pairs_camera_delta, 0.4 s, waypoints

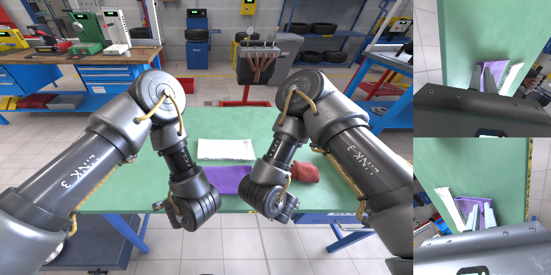R 186 198 610, 1 14 99, -1 99 -14, 12. L -64 206 604, 1 14 99, 1 -99 14, 8. Base. Head 0 42. Camera 1382, 0 -74 -67

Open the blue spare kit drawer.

R: position x=-1 y=-1 z=-4 rotation rx=-1.0 ry=+0.0 rz=-0.1 grip=+13 | L: position x=+0 y=-2 z=-4 rotation rx=-0.9 ry=+0.0 rz=+0.1 grip=+20 | base forward=+0 left=+0 turn_left=+0.0
